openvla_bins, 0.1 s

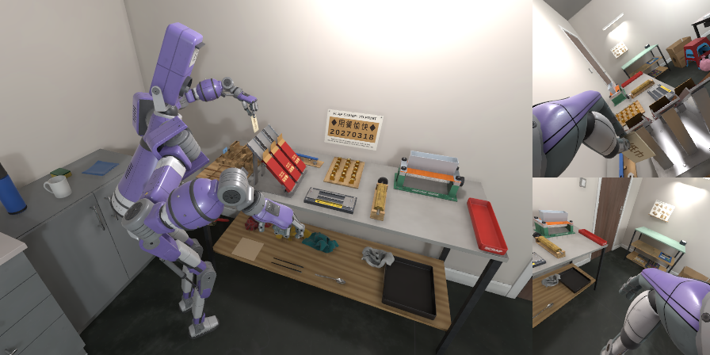R 38 150 804, 6 68 73, 99 7 -15, 88, tips 15 -5 124, 24 98 126, 6 98 125, -10 40 66. L -73 -349 1602, 28 86 42, -88 6 48, 0, tips 15 -37 124, 17 -51 125, 7 -43 65, -10 -42 58. Base. Camera 881, -1 -84 -54

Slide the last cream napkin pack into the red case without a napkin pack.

128 128 128 128 128 128 234 128 128 128 128 128 128 128 128 128 128 128 128 139 122 117 125 134 121 1 128 128 128 128 128 128 128 128 128 128 128 128 128 128 128
